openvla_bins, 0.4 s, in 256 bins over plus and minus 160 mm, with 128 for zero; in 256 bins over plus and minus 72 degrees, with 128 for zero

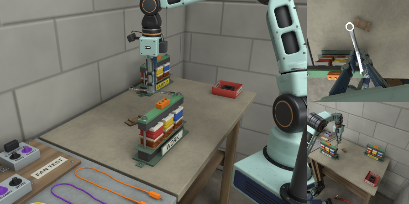R -6 -55 1005, 0 91 41, 26 -40 88, 13. Base. Camera 530, 0 -91 -40

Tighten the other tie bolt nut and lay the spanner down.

132 129 127 128 125 127 0 128 128 128
